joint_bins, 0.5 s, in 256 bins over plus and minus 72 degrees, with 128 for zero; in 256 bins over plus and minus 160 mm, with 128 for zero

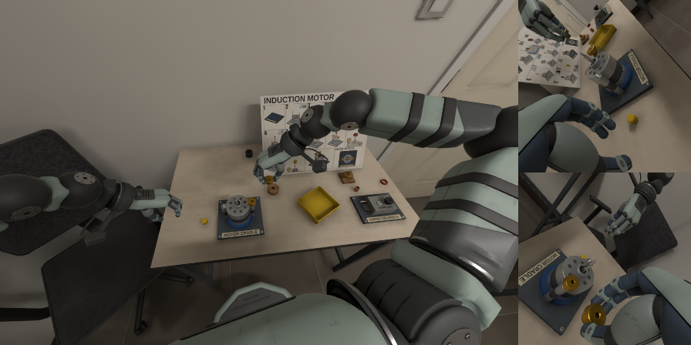R joints 136 54 60 121 43 -31 -85, 406 -132 166, -1 0 -100, 22 98 0, 18, tips 13 23 104, 20 54 105, 5 54 105, -8 36 47. L joints 144 53 36 123 28 -29 -93, 402 163 110, -1 0 -100, -18 98 0, 31, tips 13 -17 104, 20 -61 106, 5 -61 105, -8 -33 55. Torso joints 634. Base. Head -16 51. Camera 127 -21 562, 61 -18 -78, -28 -96 0

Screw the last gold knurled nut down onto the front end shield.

118 92 137 109 111 115 123 11 128 128 128 128 128 128 128 128 128 128 128 128 128 128 128 128 128 128 128 97 128 128 128 128 128 128 128 128 128 128 128 128 128 128 128 128 128 128
